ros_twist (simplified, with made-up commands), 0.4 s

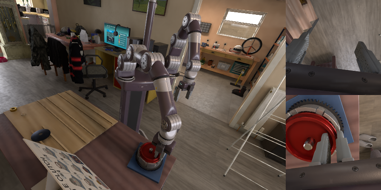R 562 -188 93, -1 0 -100, 88 47 0, 17. L 333 108 238, 0 0 -100, 0 100 0, 94. Base. Camera 841 -518 665, -73 46 -51, 45 88 15

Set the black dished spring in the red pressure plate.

right_twist: {linear: {x: -0.001, y: -0.001, z: 0.030}, angular: {x: 0.00, y: 0.00, z: 0.00}}
right_gripper: {position: 0.057}
left_twist: {linear: {x: 0.001, y: 0.000, z: 0.000}, angular: {x: 0.00, y: 0.00, z: 0.00}}
left_gripper: {position: 0.094}
cmd_vel: {linear: {x: 0.000, y: 0.000}, angular: {z: 0.000}}
